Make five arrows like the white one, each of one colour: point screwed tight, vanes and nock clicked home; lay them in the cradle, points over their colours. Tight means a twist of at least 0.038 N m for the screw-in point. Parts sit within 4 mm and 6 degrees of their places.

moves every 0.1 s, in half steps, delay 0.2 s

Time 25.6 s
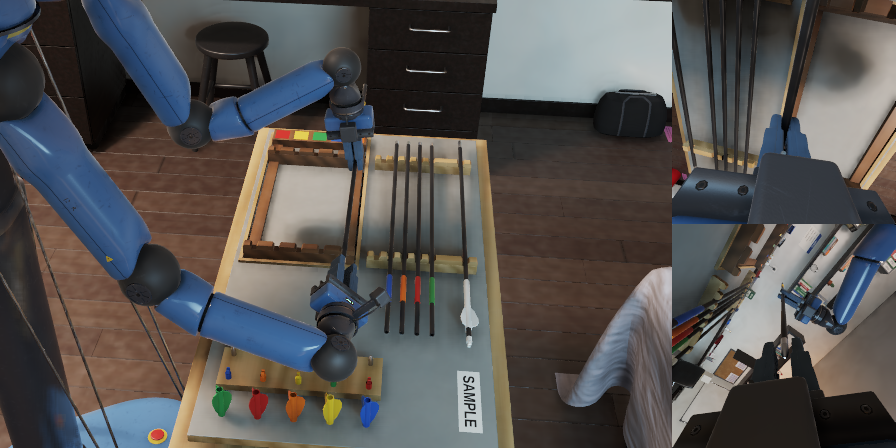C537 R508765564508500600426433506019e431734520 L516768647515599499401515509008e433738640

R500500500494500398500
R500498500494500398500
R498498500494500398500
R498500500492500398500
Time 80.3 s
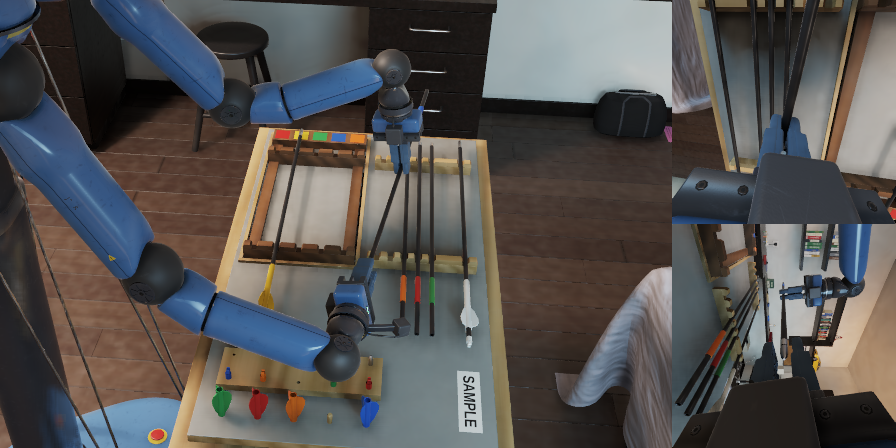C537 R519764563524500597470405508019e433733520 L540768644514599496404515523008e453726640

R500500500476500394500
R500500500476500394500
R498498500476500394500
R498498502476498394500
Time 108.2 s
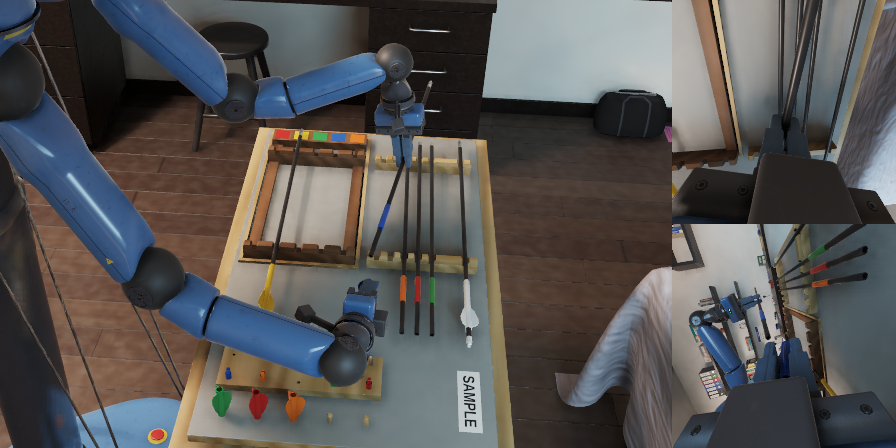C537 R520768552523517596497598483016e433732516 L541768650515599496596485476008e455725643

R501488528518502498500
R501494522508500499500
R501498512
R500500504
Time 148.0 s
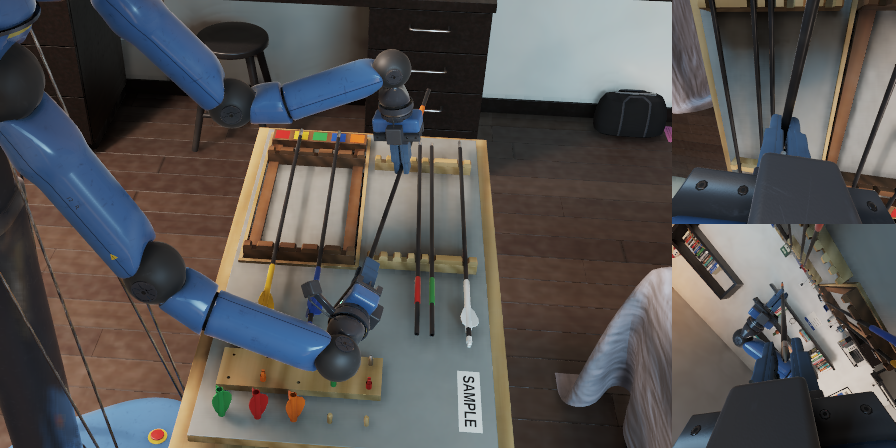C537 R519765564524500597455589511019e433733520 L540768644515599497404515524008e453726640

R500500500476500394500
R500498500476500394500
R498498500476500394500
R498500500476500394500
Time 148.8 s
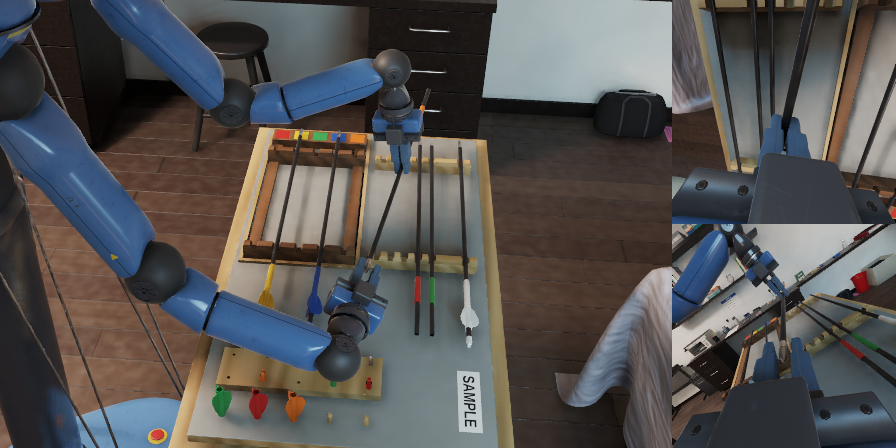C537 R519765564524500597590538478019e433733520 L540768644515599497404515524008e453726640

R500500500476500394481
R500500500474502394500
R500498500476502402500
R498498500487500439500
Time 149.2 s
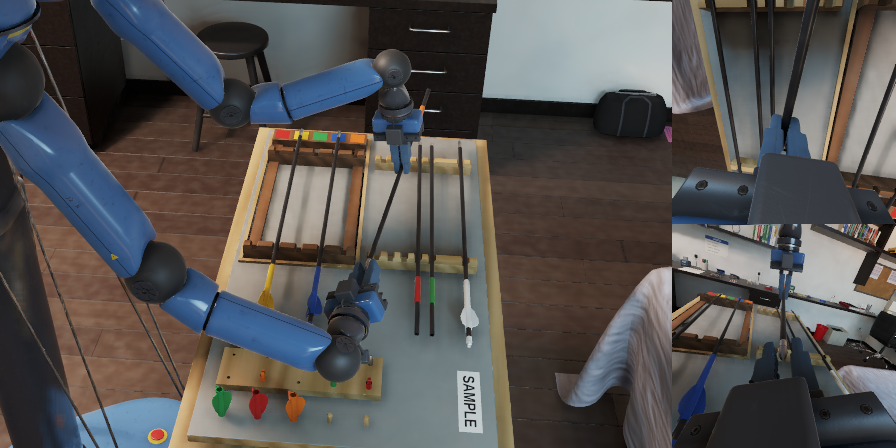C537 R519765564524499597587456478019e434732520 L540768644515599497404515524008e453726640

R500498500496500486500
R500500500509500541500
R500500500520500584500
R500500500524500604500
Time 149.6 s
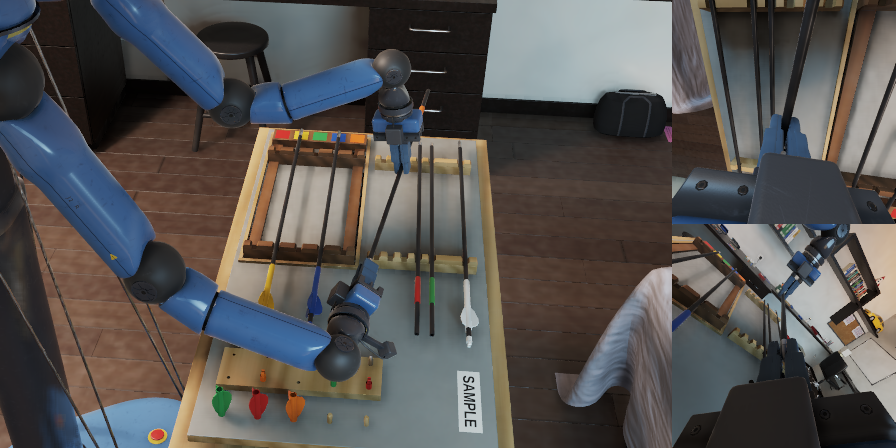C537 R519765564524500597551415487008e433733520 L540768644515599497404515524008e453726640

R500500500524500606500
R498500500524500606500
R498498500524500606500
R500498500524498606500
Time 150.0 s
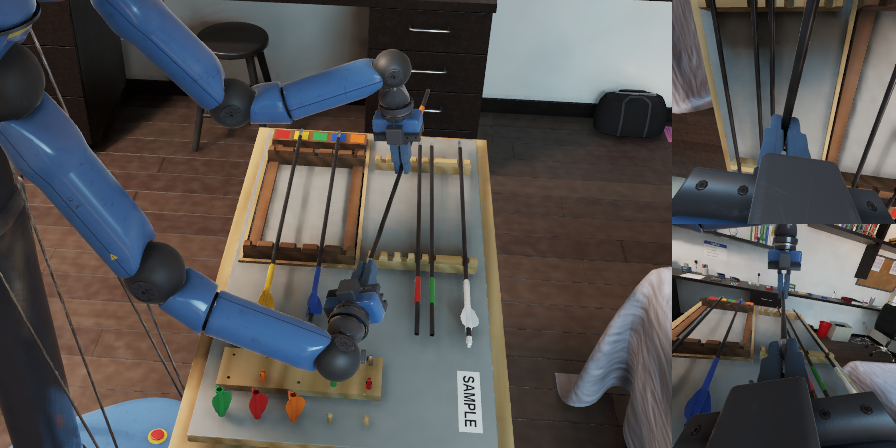C537 R519765564524500597593472477008e433733520 L540768644515599497404515524008e453726640

R500500500524498606500
R500500500524500606500
R500500500525500608500
R500498500525500608500
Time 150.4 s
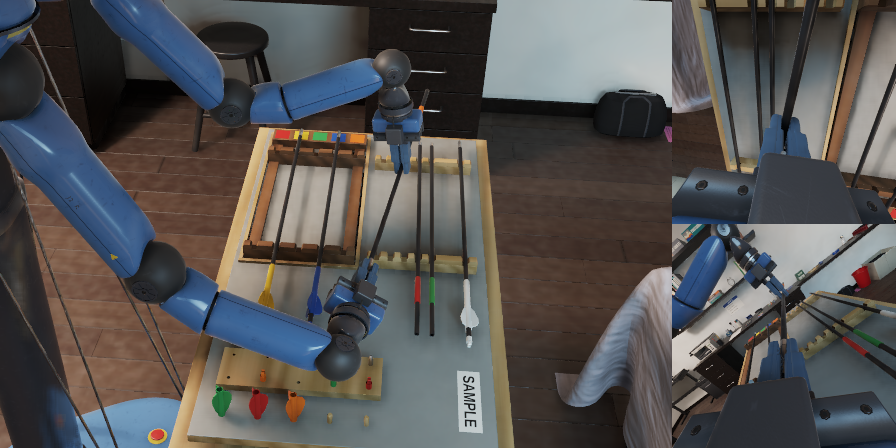C537 R519765564524500597583552480008e434733520 L540768644515599497404515524008e453726640

R500498500524500606500
R498500500524500606500
R500500500526500606500
R500500500526500606500
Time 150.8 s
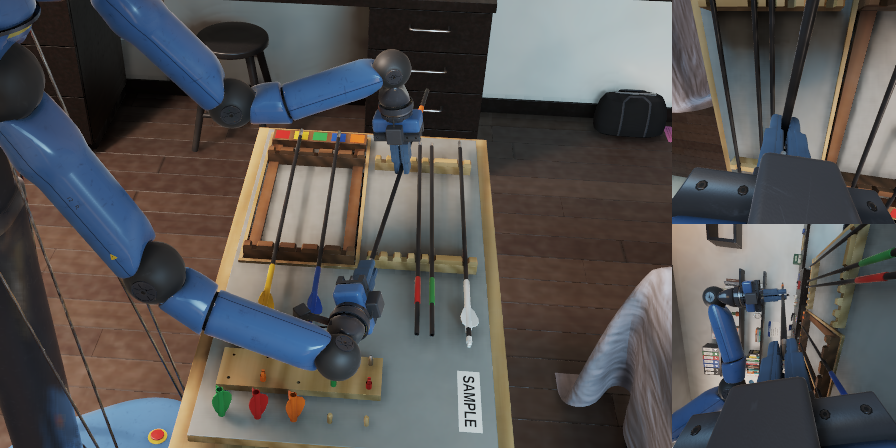C537 R519765564524500597517598496008e433733520 L540768644515599497404515524008e453726640

R500498498524500606500 L498500498498502500500
R500498498524500606500
R498500500524500606500
R500500500524500606500 L500498500
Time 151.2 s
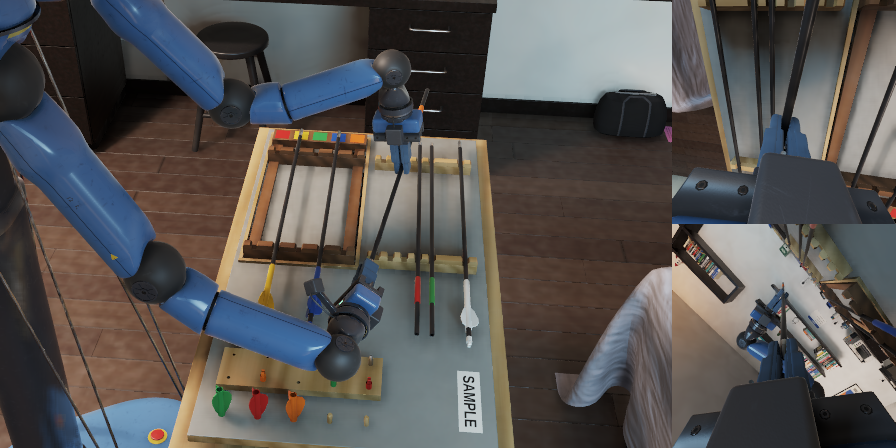C537 R519765564524500597449585513008e433733520 L540768644515599497404515524008e453726640

R500500500526500606500
R500500500524500606500
R500500500524500606500
R498500500525500608500
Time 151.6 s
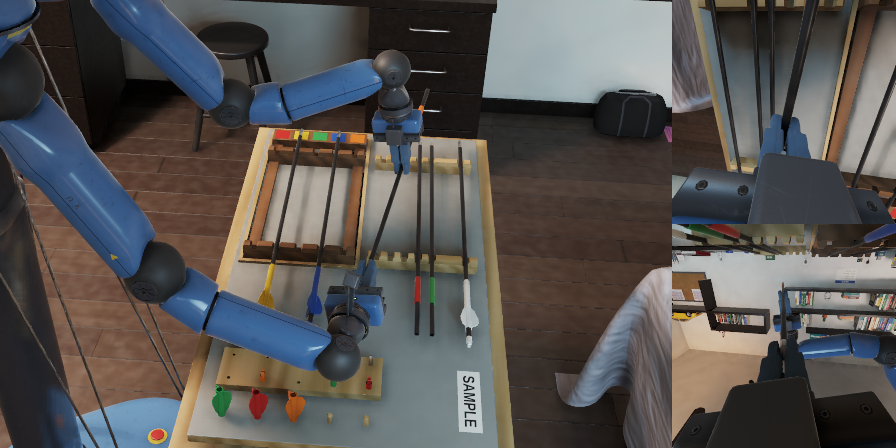C537 R519765564524500597403508524008e434733520 L540768644515599497404515524008e453726640

R498500500525500608500
R500498500524500606500
R500498500524500606500
R500500500524500606500
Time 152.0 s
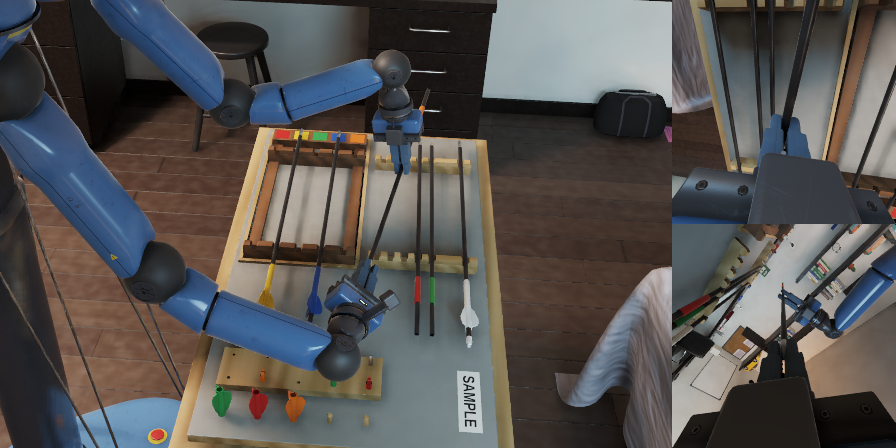C537 R519765564524500597423439519008e433733520 L540768644515599497404515524008e453726640

R500500500524500598511
R500500500515500561500
R500500500505500522500
hold
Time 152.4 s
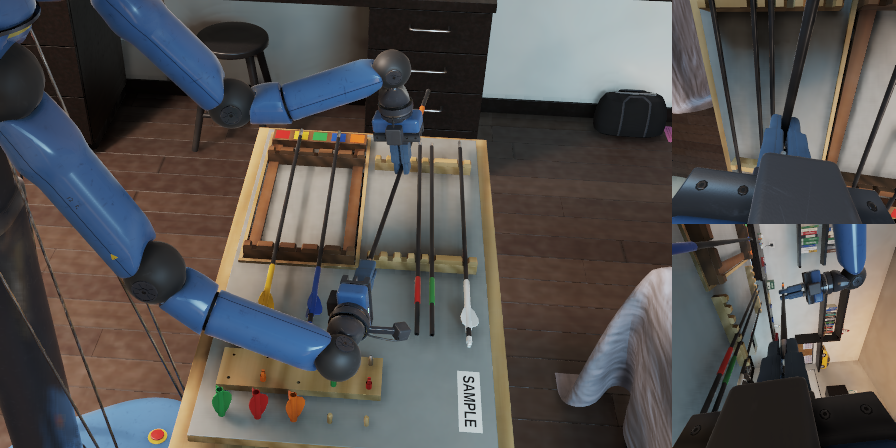C537 R519765564524500597499400500008e433733520 L540768644515599497404515524008e453726640

R498498500
hold
hold
hold
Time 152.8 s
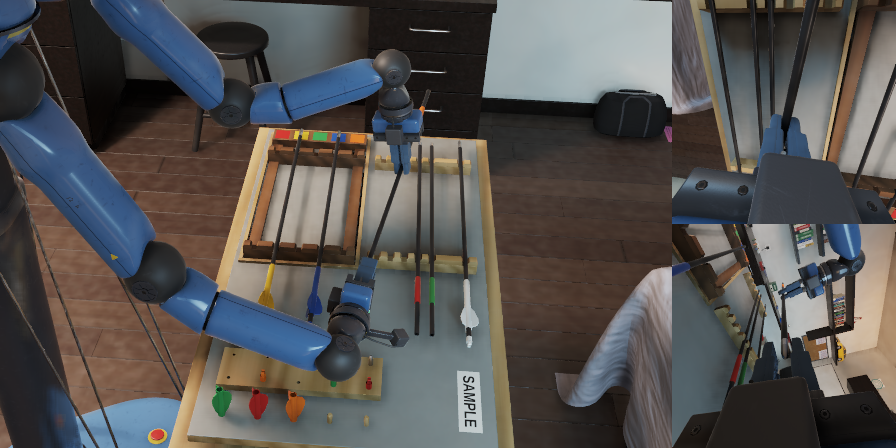C537 R519765564524500597509400498019e433733520 L540768644515599496404515524008e453726640

R500500500489500455500
R500500500479500410500
R500498500476500396500
R500498500476500394500
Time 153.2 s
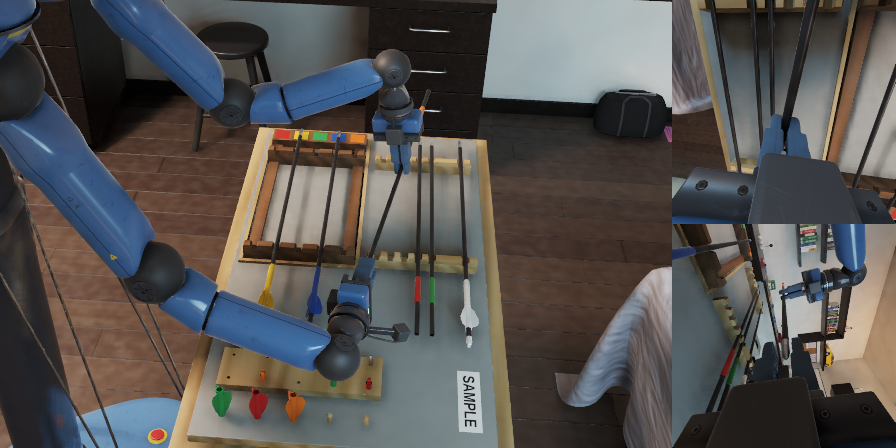C537 R519765564524500597495400501019e433733520 L540768644515599496404515524008e453726640

R498500500476500394500
R500500500476500394500
R500500500476500394500
R500498500476500394500
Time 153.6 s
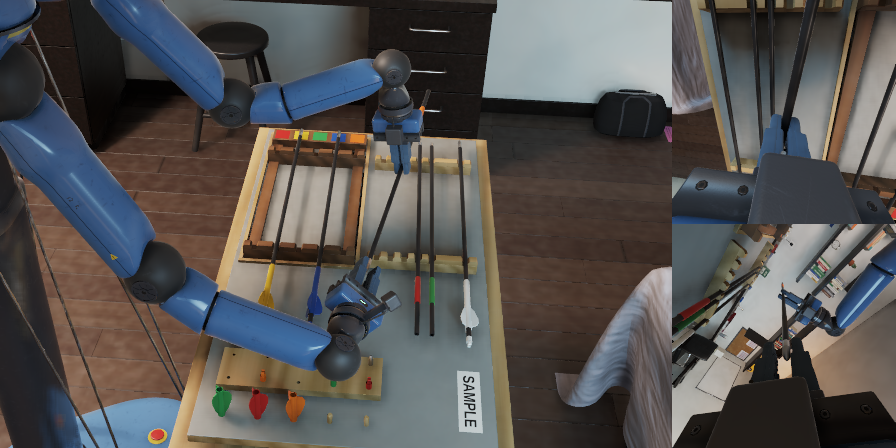C537 R519765564524500597419444520019e433733520 L540768644515599496404515524008e453726640

R498500500476500396500
R498500500476500394500
R500500500476500394500
R500498500476500394500
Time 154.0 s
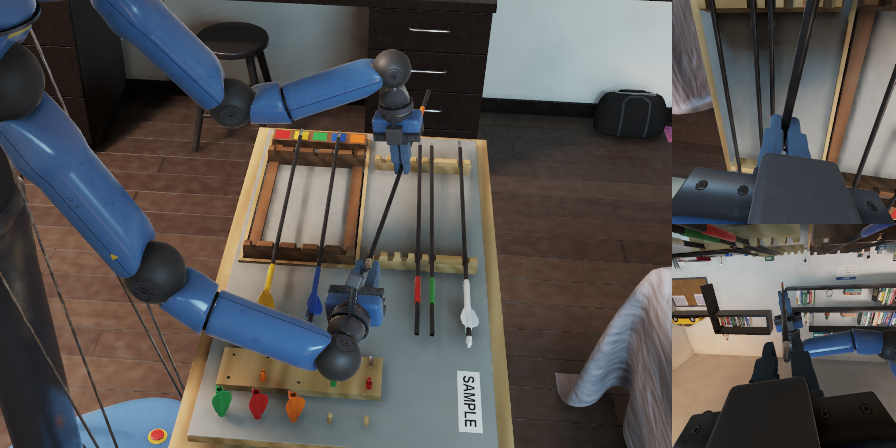C537 R519765564524500597404513524019e434733520 L540768644515599496404515524008e453726640

R500498500476500394500
R498500500476500394500
R498500500476500394500
R500500500476500394500
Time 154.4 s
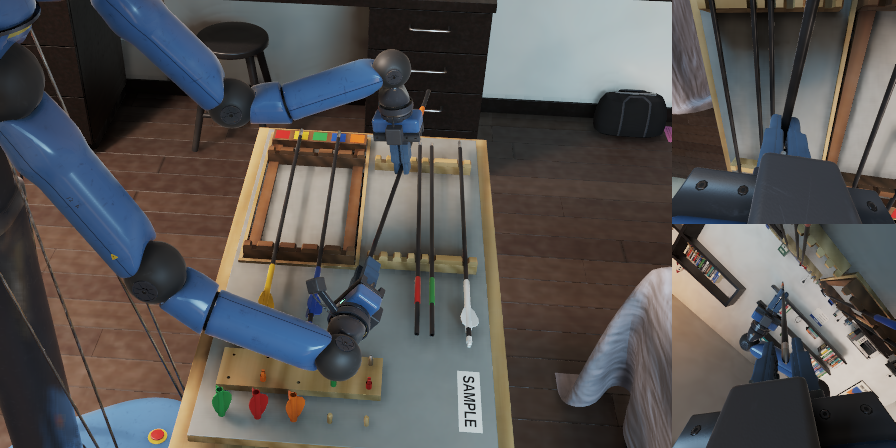C537 R519765564524500597453588512019e434733520 L540768644515599496404515524008e453726640

R500498500476500394500
R500498500476500394500
R500500500476500394500
R500500500476502394500
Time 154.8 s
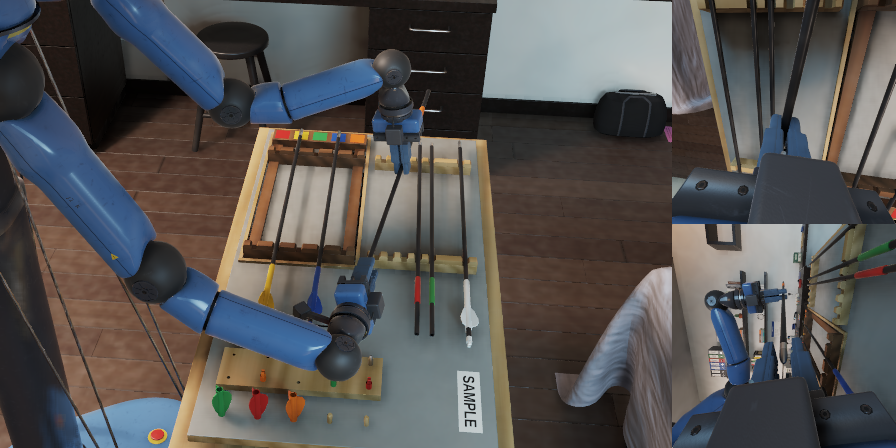C537 R519765564524500597532595493019e434733520 L540768644515599496404515524008e453726640

R498500500476502394500
R498500500476500396500
R500498500476500396500
R500498500476500394500
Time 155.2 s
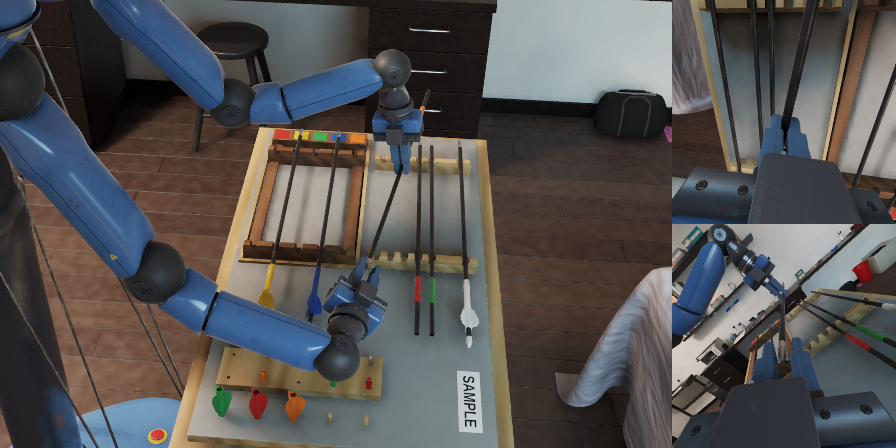C537 R519765564524500597589540478019e433733520 L540768644515599496404515524008e453726640

R500500500476500394500
R500500500476502394481
R500498500476502394500
R498498500476500402500
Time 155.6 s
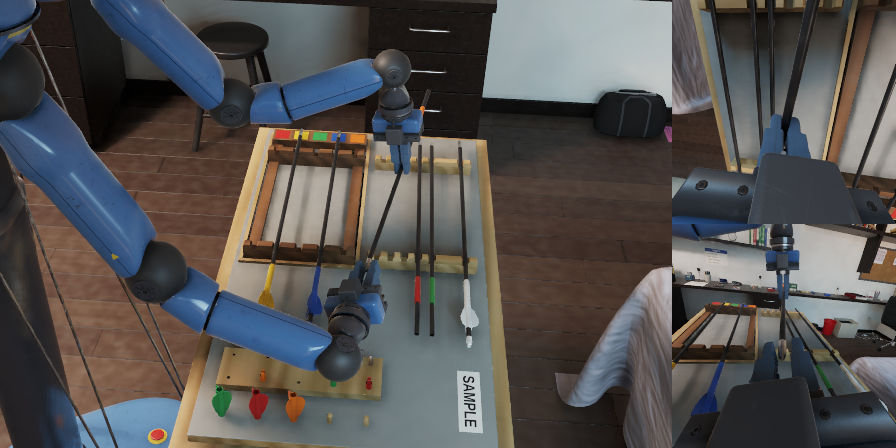C537 R519765564524499597589460478019e434732520 L540768644515599496404515524008e453726640

R498500500485500439500
R500500500496500486500
R500500500509500541500
R500500500520500584500
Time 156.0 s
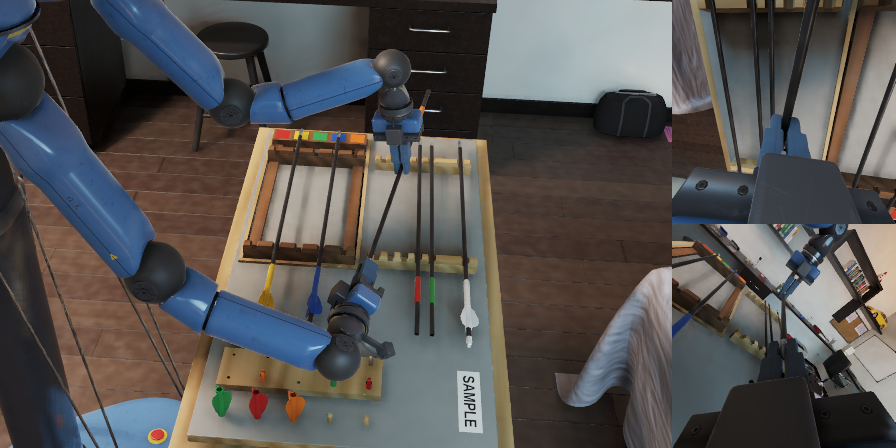C537 R519765564524500597553416487008e433733520 L540768644515599496404515524008e453726640

R500500500524500604500
R500498500524500606500
R500498500524500604500
R498500500524500606500
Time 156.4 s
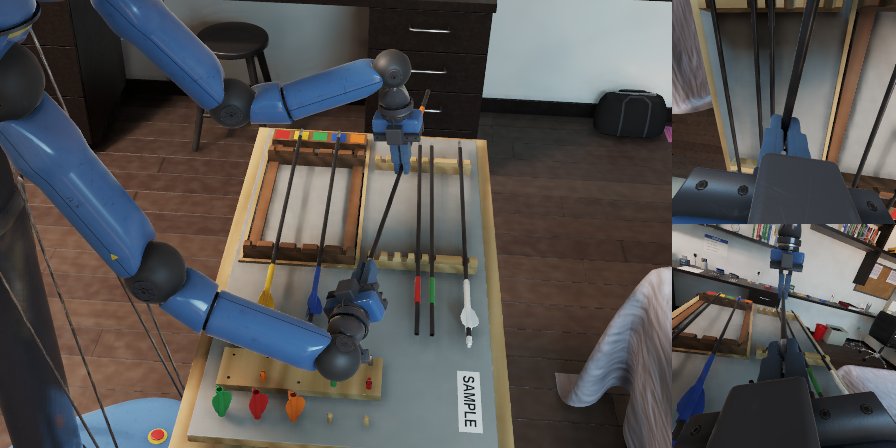C537 R519765564524500597587456478008e433733520 L540768644515599496404515524008e453726640

R500500500524498606500
R500500500524498606500
R500498500524500606500
R498498500524500606500
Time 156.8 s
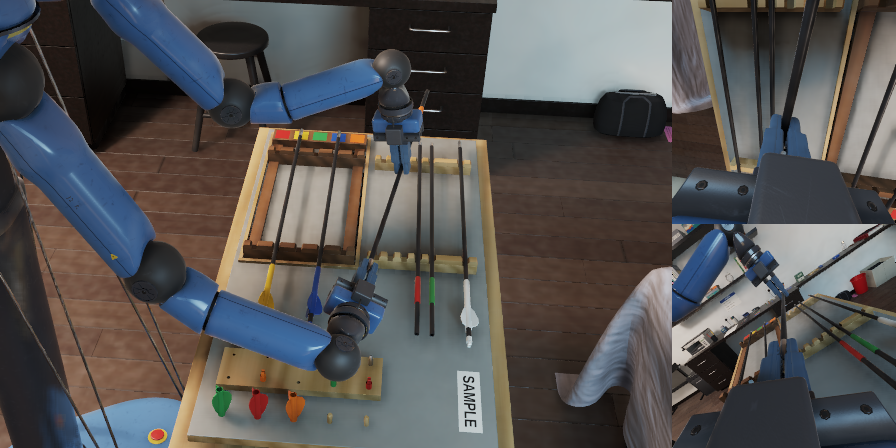C537 R519765564524500597590536478008e434733520 L540768644515599496404515524008e453726640

R498500500524500606500
R500500498524500604500
R500500498524500604500
R500498500524500606500
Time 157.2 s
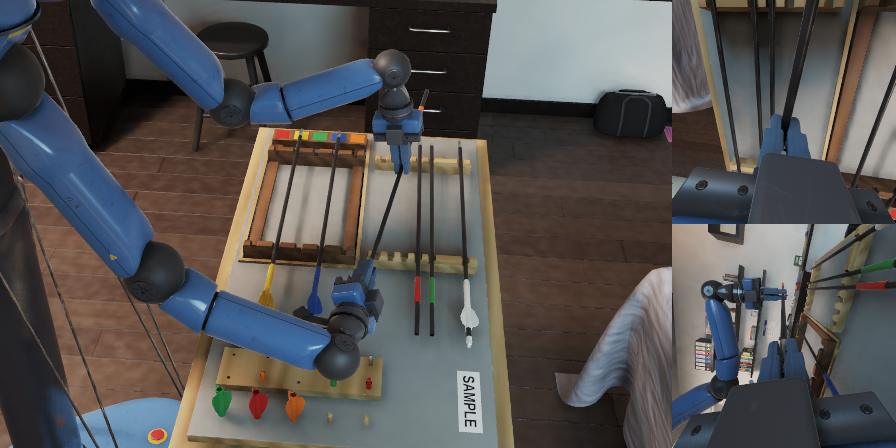C537 R519765564524500597525597494008e433733520 L540768644515599497404515524008e453726640

R500498500526500606500
R500500500526500606500
R500500500524500606500
R500500498524500606500
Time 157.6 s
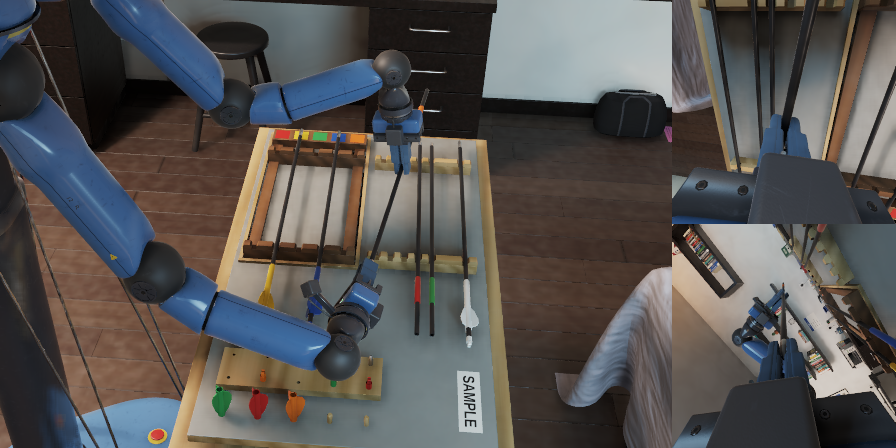C537 R519765564524500597448585513008e433733520 L540768644515599497404515524008e453726640

R500500498524500606500
R500498500524500606500
R498500500524500606500
R498500500526500606500
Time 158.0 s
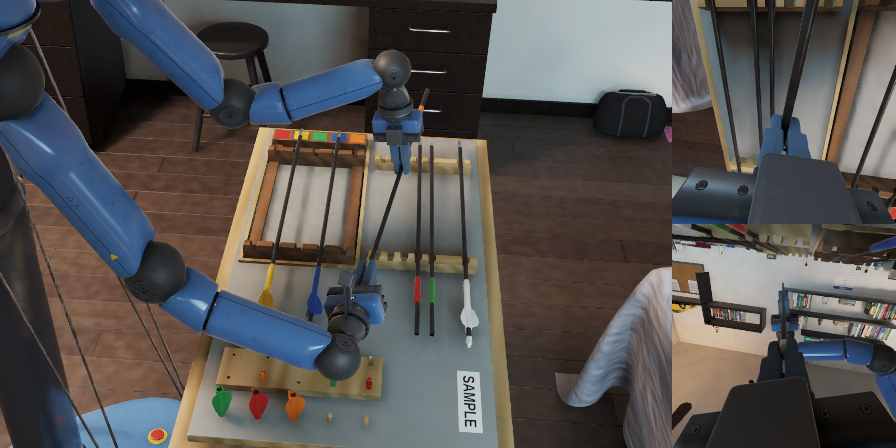C537 R520765564524500597404518524008e434733520 L540768644515599497404515524008e453726640

R500500500526500606500
R500498500524500606500
R500498500524500606500
R500500500524500606500
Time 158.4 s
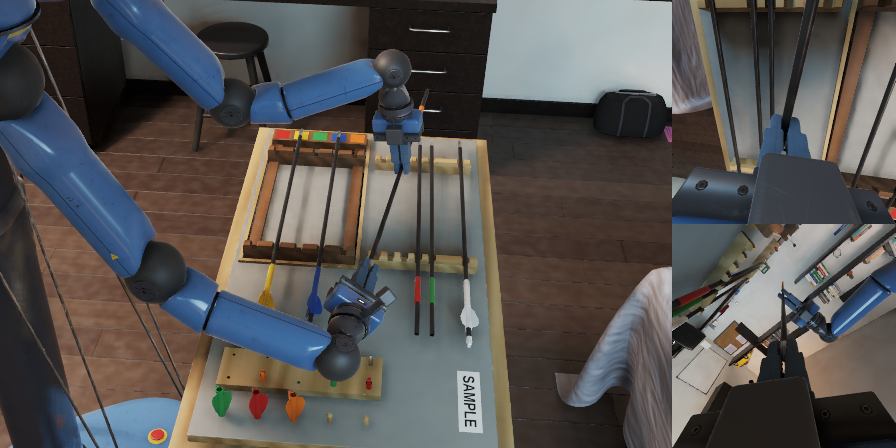C537 R519765564524499597423439519008e434733520 L540768644515599496404515524008e453726640

R500500500524500606500
R498500500524500598511
R498500500515500561500
R500498500505498522500
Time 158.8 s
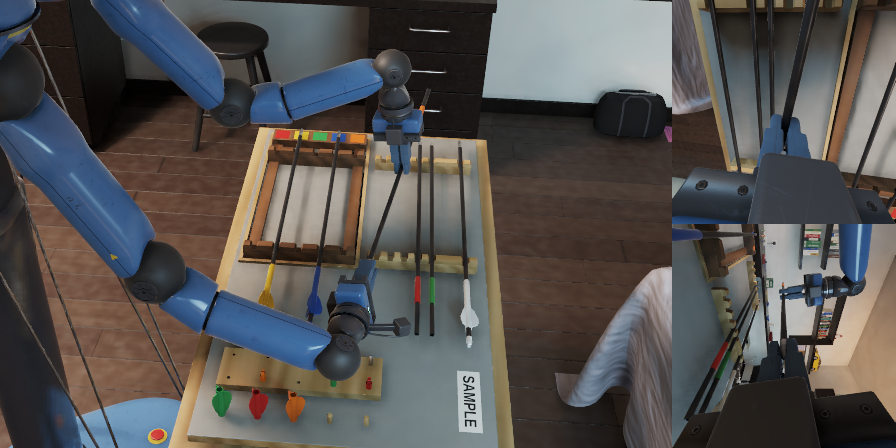C537 R520765564524500597490401502008e433733520 L540768644514599496404515524008e453726640

hold
R500500500500500500500
hold
hold
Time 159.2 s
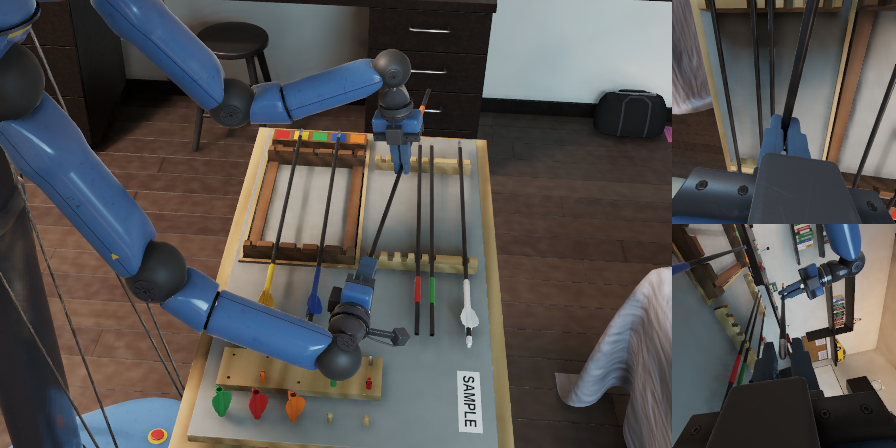C537 R520765564524500597508400498019e434732520 L540768644515599496404515524008e453726640

hold
R498498500489500455500 L501498506
R498498498479500410500 L501498512
R500500498476500394500 L504498520
R500500498476500394500 L505500526500498500500
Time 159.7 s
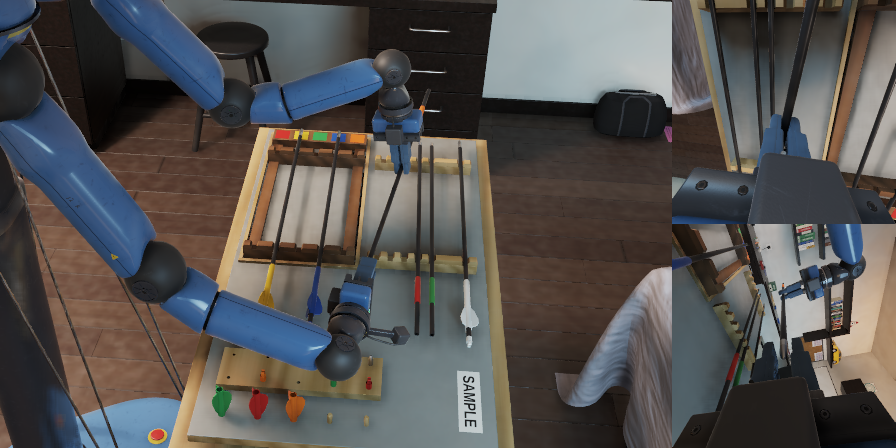C537 R519765564524500597494400501019e434733520 L540768644515599496404515524008e453726640

R500500498476500394500 L505500522500496500500
R500498498476502394500 L502500516498492500500
R498498498476500394500 L501498508498482500500
R498500498476500394500 L500498502496472500500
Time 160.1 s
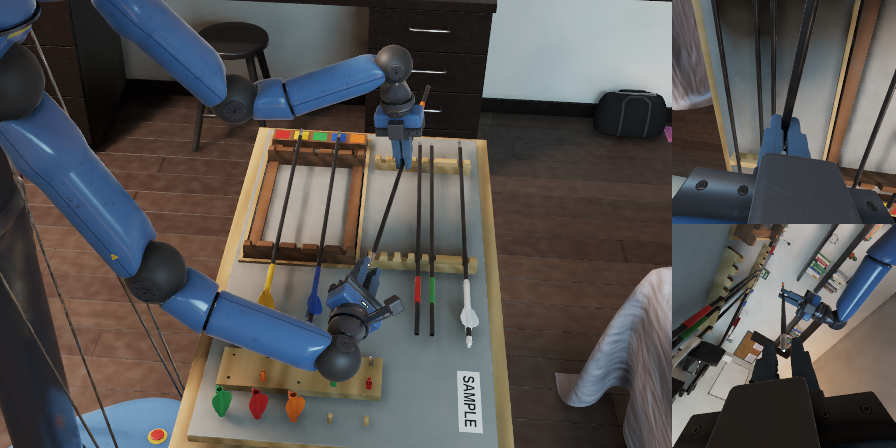C537 R519765564524500597425437518019e434733520 L541768649515599496404515523008e454725642

R500498498476500394500 L500498500494464501500
R500500498476500394500 L500498500494456503500
R498500498476500394500 L500498500492448503500
R498500496476500400513 L500500500490444501500
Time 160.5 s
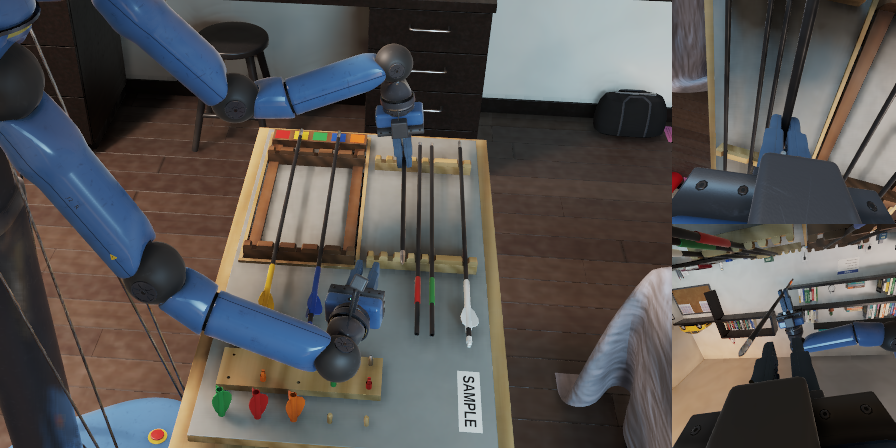C537 R519765563524500597404515524019e433733520 L541768650515599496401515503008e454725643

R495502493480498436500 L500500500490442501500
R490504487483494476500 L498498500492442503500
R486508480479490492500 L498498500492442503500
R480514470473488495500 L500500500492442501500
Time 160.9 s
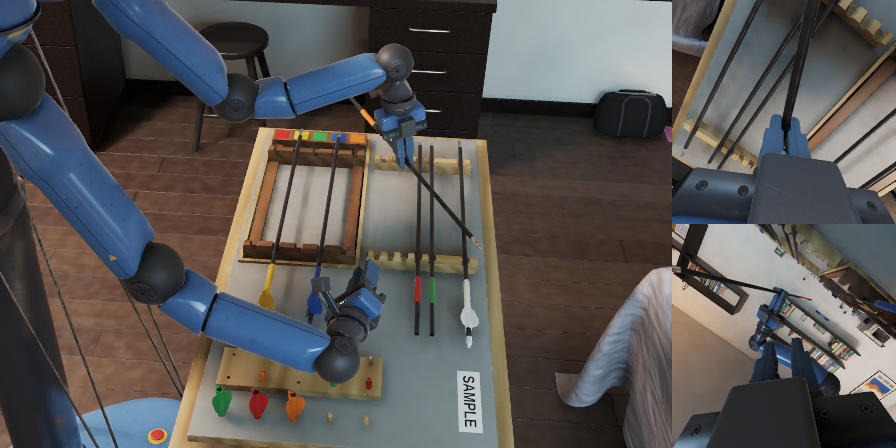C537 R519766562524501597435575515019e433733519 L541768650515599496409512461008e455725643

R476518465467486496500 L500500500490442501500
R475518463465486494500 L500498500490442501500
R475516463467484492500 L500498500492442503500
R475518463467484492500 L500498500492442503500
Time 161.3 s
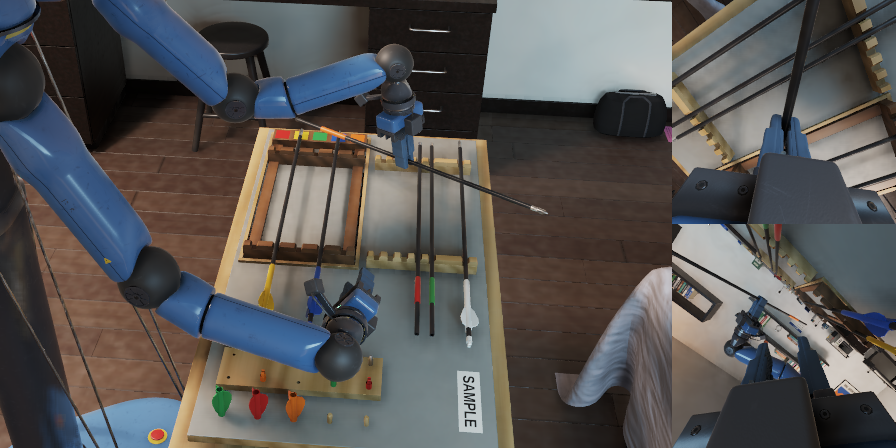C537 R515768557517517597438579497032e431734518 L541768650515599497431508428008e455725643

R477518460465486494500 L500500500490442501500
R477516460465486494500 L498500500490442501500
R477516462467484494500 L498498500492442501500
R477516460467484494500 L500498500492442501500
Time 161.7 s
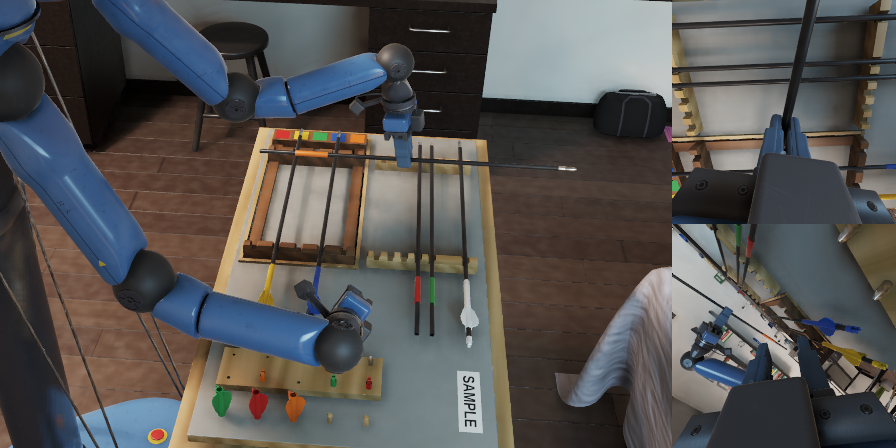C537 R509773547507544589445576466032e429735517 L541768650514599496475500403008e455725643

R477516458465484492500 L500500500490442501500
R477516458465484492500 L500500500490442503500
R477516460467486494500 L498498500492442503500
R477514458467486494500 L500498500492442501500
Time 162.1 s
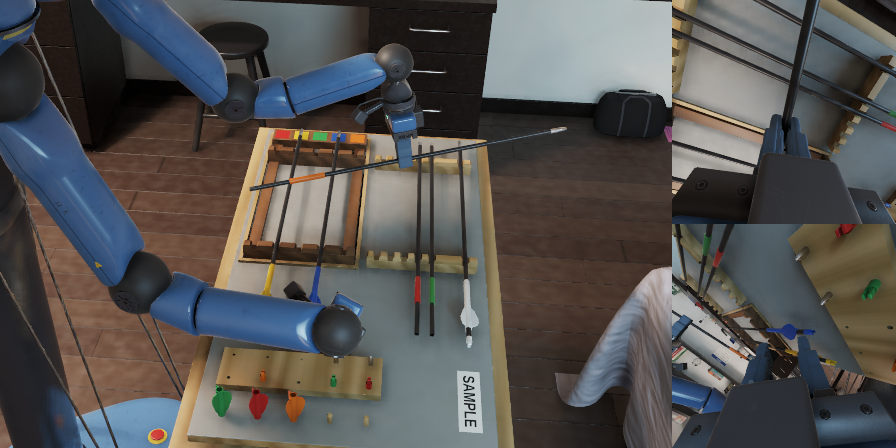C537 R504776538500566575455567441032e428735517 L541768650515599496520493402008e455725643

R477514458465484492500 L500500498492442501500
R479514458465484492500 L498498500492442501500
R481514456465486494500 L498498500490442501500
R479514456467486494500 L500500500490442501500
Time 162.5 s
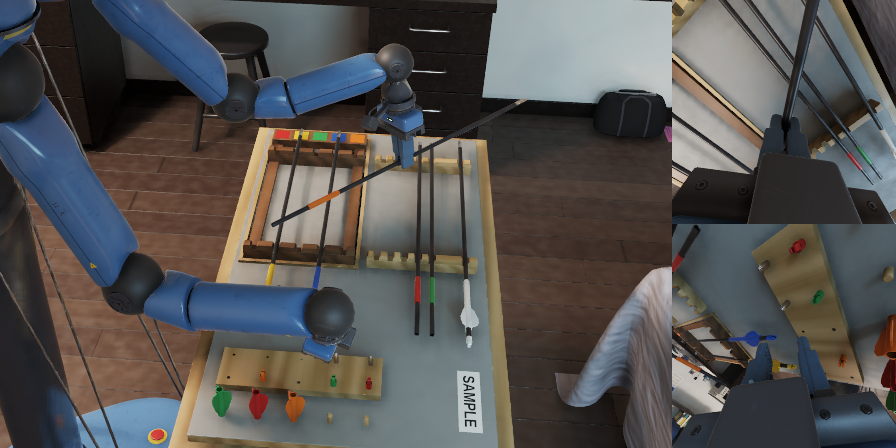C537 R500779530497581558464553423032e424737518 L541768650515599497556489418008e455725643

R479512456467484494500 L500500500492444503500
R479512456465484492500 L500498500492450503500
R481512456465486492500 L500498500494464501500
R481510458467486494500 L500500500498478500500
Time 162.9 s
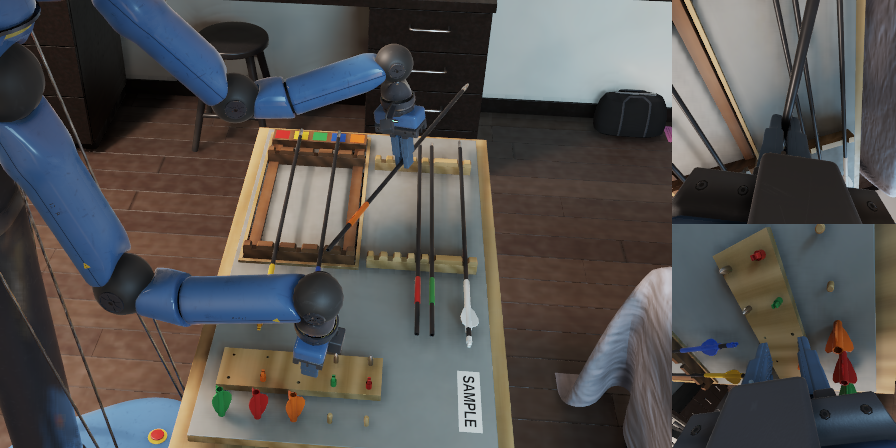C537 R495783519496595531478530407032e420739520 L541768650514599497589485457008e455725643

R483508462471488495500 L498500500500488500500
R487508471477490495500
R492504483486494498500
R497502492494498499500
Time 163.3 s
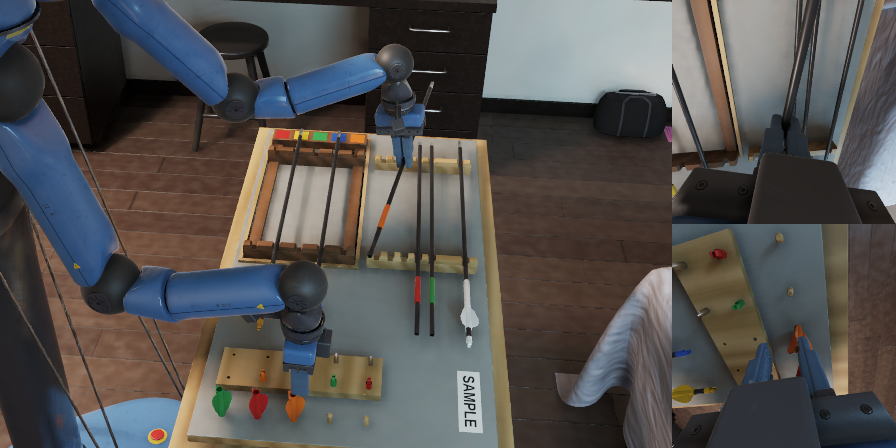C537 R490785510499600507489507401032e414741523 L541768650515599497596485476008e455725643

hold
hold
L500498500
hold
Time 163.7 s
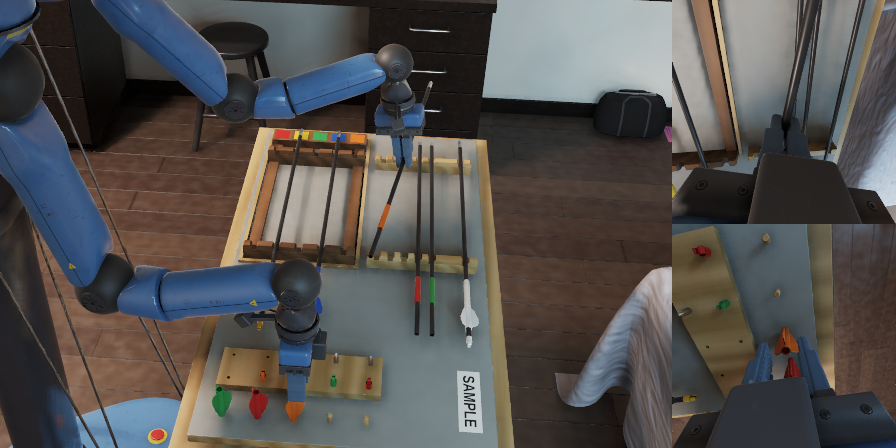C537 R489786508500600500491500400032e412742523 L541768650515599497596485476008e455725643

hold
R500506500
R500514500
R500524500
R500530500
